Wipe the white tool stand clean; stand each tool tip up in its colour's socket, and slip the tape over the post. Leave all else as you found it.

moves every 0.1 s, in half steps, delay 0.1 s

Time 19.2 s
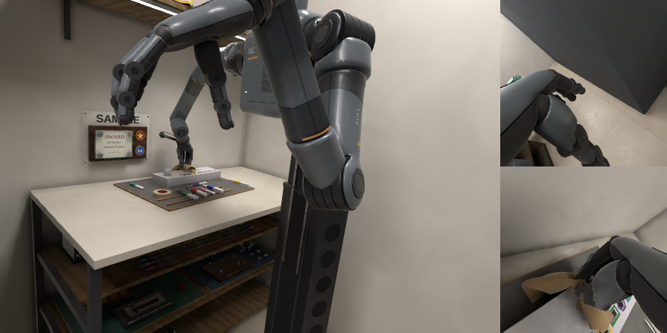C511 R418577612500600500513500599000t517543621i524557624m506554624r487551621e452452566 L482500336500600500589500546096t517513622i529394623m506393625r482393621e542525377

R500508500
R502506502
R504504504
R511502513
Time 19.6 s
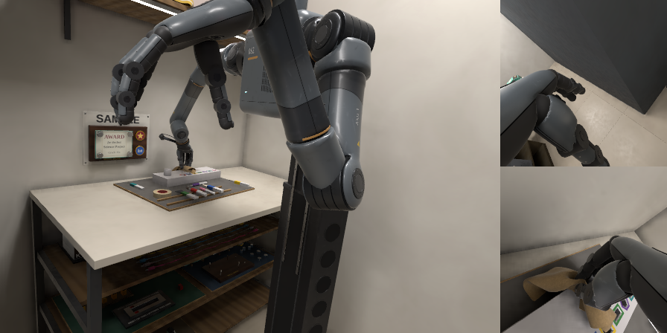C511 R418579612500600500513500599000t517543621i524557624m506554624r487551621e452453566 L482500336500600500589500546096t517513622i529394623m506393625r482393621e542525377

R517502525
R526502535
R530502539
R532502540
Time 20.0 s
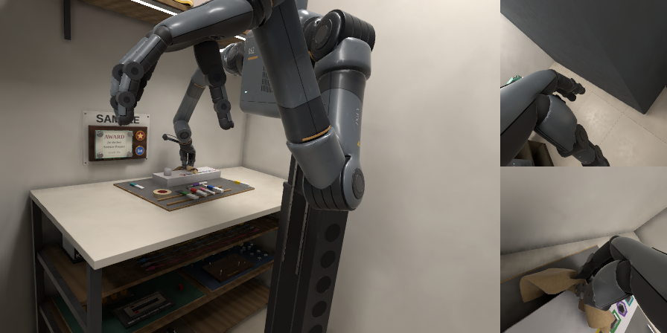C511 R422579617500600500513500599000t517543621i524557624m506554624r487551621e453454567 L482500336500600500589500546096t517513622i529394623m506393625r482393621e542525377

R530502541
R530502541
R530502541
R530502535
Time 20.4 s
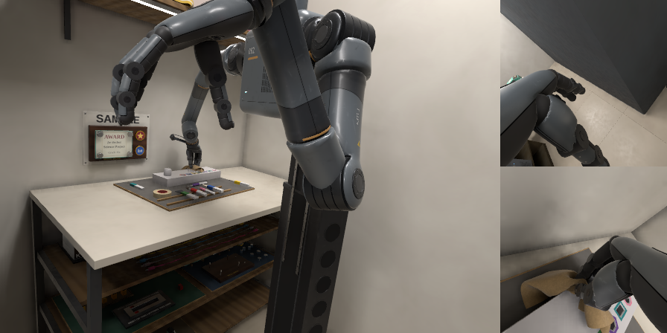C511 R428579625500600500513500599000t517543621i524557624m506554624r487551621e455455568 L482500336500600500589500546096t517513622i529394623m506393625r482393621e542525377

R529502525
R526504505
R519504485
R501504470
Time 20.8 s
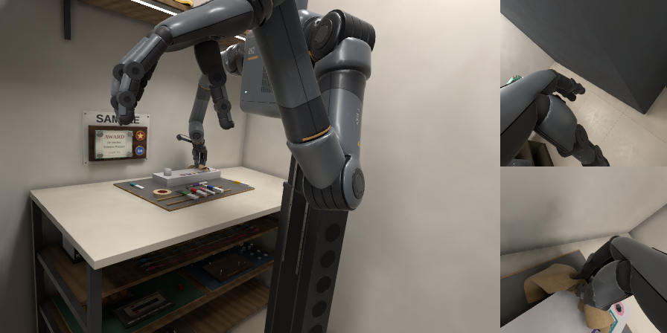C511 R435580631500600500513500599000t517543621i524557624m506554624r487551621e456456569 L482500336500600500589500546096t517513622i529394623m506393625r482393621e542525377

R484504463i499489496
R472504457
R468504456
R466504456
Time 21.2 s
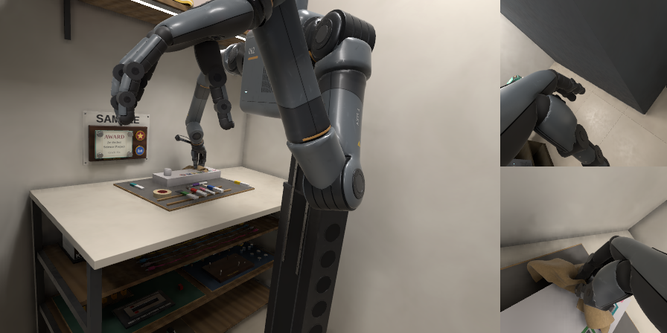C511 R433580624500600500513500599000t517543621i524557624m506554624r487551621e455454568 L482500336500600500589500546096t517513622i529394623m506393625r482393621e542525377

R466504456
R468506458
R468504458
R472504463
